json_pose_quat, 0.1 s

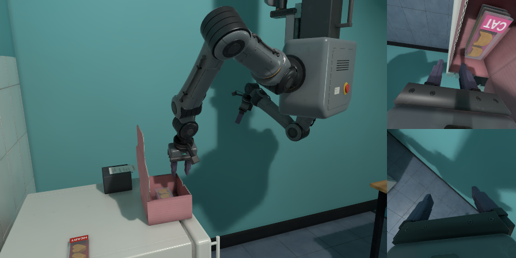R 579 -331 1019, 46 -8 -89, 39 -88 28, 94. L 302 443 965, 36 -19 -91, 49 87 1, 40. Camera -428 1124 1355, 68 -70 -22, -72 -69 -2
{"right": {"position": [0.579, -0.331, 1.019], "rotation": [0.093, 0.944, 0.230, 0.219], "gripper": 0.094}, "left": {"position": [0.302, 0.443, 0.965], "rotation": [0.201, 0.247, 0.947, -0.050], "gripper": 0.040}}

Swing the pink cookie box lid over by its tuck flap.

{"left": {"position": [0.299, 0.445, 0.982], "rotation": [0.201, 0.248, 0.946, -0.051]}}
